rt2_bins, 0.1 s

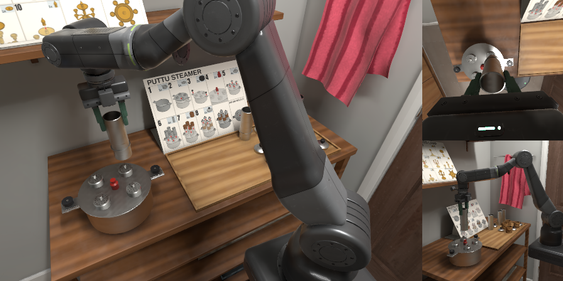R 511 370 297, 0 0 -100, 12 -99 0, 49. Base. Camera -124 322 703, 73 -27 -63, -35 -94 -1

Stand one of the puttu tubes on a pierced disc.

0 126 145 128 127 128 128 172 128 128 128
